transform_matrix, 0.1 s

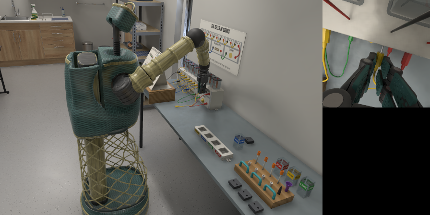R 760 174 147, 3 2 -100, 9 -100 -2, 12. Base. Camera -147 -1508 957, 28 84 -46, 96 -29 5
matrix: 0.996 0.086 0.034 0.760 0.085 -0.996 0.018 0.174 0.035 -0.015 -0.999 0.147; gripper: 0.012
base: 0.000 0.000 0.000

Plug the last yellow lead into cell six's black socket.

matrix: 0.996 0.086 0.035 0.768 0.085 -0.996 0.018 0.175 0.036 -0.015 -0.999 0.147; gripper: 0.000
